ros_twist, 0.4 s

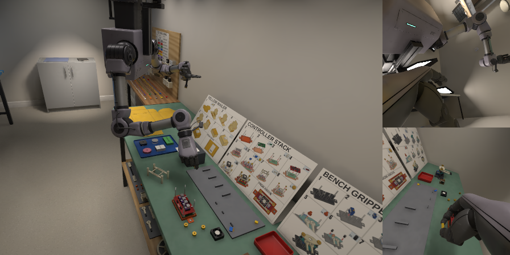R 470 -449 134, 20 11 -97, 28 -96 -5, 0, tips 14 37 124, 21 57 125, 5 45 62, -12 43 55, -28 40 51. L 358 107 416, 74 -64 18, 66 65 -39, 96, tips 15 12 123, 26 -105 124, 5 -106 125, -16 -106 122, -40 -102 103. Base. Camera 535 -1269 727, -10 89 -44, 99 15 7

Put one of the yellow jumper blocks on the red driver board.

right_twist: {linear: {x: -0.023, y: -0.102, z: -0.001}, angular: {x: 0.14, y: -0.20, z: -0.04}}
right_gripper: {position: 0.000}
right_thumb: {thumb_x: 0.000, thumb_y: 0.000, thumb_z: 0.000}
right_index: {index_x: 0.000, index_y: 0.000, index_z: 0.000}
right_middle: {middle_x: 0.000, middle_y: 0.000, middle_z: 0.000}
right_ring: {ring_x: 0.000, ring_y: 0.000, ring_z: 0.000}
right_little: {little_x: 0.000, little_y: 0.000, little_z: 0.000}
left_twist: {linear: {x: 0.000, y: 0.000, z: 0.000}, angular: {x: 0.00, y: 0.00, z: 0.00}}
left_gripper: {position: 0.096}
left_thumb: {thumb_x: 0.000, thumb_y: 0.000, thumb_z: 0.000}
left_index: {index_x: 0.000, index_y: 0.000, index_z: 0.000}
left_middle: {middle_x: 0.000, middle_y: 0.000, middle_z: 0.000}
left_ring: {ring_x: 0.000, ring_y: 0.000, ring_z: 0.000}
left_little: {little_x: 0.000, little_y: 0.000, little_z: 0.000}
cmd_vel: {linear: {x: 0.000, y: 0.000}, angular: {z: 0.000}}
